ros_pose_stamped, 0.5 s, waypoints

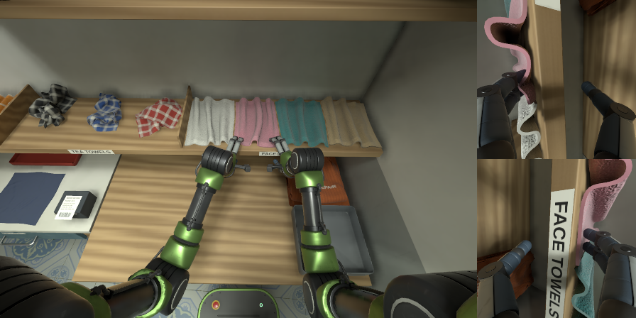R 628 -145 331, 85 28 -45, 43 14 89, 80, tips 0 -49 145, 12 48 147, -12 48 146. L 629 6 331, 84 -29 -45, -42 15 -89, 80, tips 0 49 145, 12 -49 146, -12 -49 147. Base. Head 0 54. Camera 106 0 1013, 58 0 -81, 0 -100 0
right_pose: {position: {x: 0.6278, y: -0.1452, z: 0.3313}, orientation: {x: 0.499, y: 0.692, z: 0.424, w: 0.305}}
right_gripper: {position: 0.0802}
right_thumb: {thumb_x: 0.0000, thumb_y: -0.0488, thumb_z: 0.1455}
right_index: {index_x: 0.0115, index_y: 0.0484, index_z: 0.1465}
right_middle: {middle_x: -0.0115, middle_y: 0.0485, middle_z: 0.1465}
left_pose: {position: {x: 0.6285, y: 0.0061, z: 0.3310}, orientation: {x: -0.493, y: 0.694, z: -0.426, w: 0.306}}
left_gripper: {position: 0.0802}
left_thumb: {thumb_x: 0.0000, thumb_y: 0.0486, thumb_z: 0.1453}
left_index: {index_x: 0.0115, index_y: -0.0489, index_z: 0.1463}
left_middle: {middle_x: -0.0115, middle_y: -0.0486, middle_z: 0.1467}
base: {forward: 0.0000, left: 0.0000, turn_left: 0.000}
head: {pan: -0.001, tilt: 0.951}

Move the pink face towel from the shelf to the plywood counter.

right_pose: {position: {x: 0.6020, y: -0.1448, z: 0.3293}, orientation: {x: 0.500, y: 0.692, z: 0.423, w: 0.304}}
right_gripper: {position: 0.0765}
right_thumb: {thumb_x: 0.0000, thumb_y: -0.0491, thumb_z: 0.1455}
right_index: {index_x: 0.0115, index_y: 0.0444, index_z: 0.1465}
right_middle: {middle_x: -0.0115, middle_y: 0.0446, middle_z: 0.1465}
left_pose: {position: {x: 0.6026, y: 0.0059, z: 0.3293}, orientation: {x: -0.493, y: 0.694, z: -0.426, w: 0.305}}
left_gripper: {position: 0.0652}
left_thumb: {thumb_x: 0.0000, thumb_y: 0.0489, thumb_z: 0.1453}
left_index: {index_x: 0.0115, index_y: -0.0428, index_z: 0.1473}
left_middle: {middle_x: -0.0115, middle_y: -0.0460, middle_z: 0.1470}
base: {forward: 0.0001, left: 0.0000, turn_left: 0.000}
head: {pan: 0.000, tilt: 0.951}
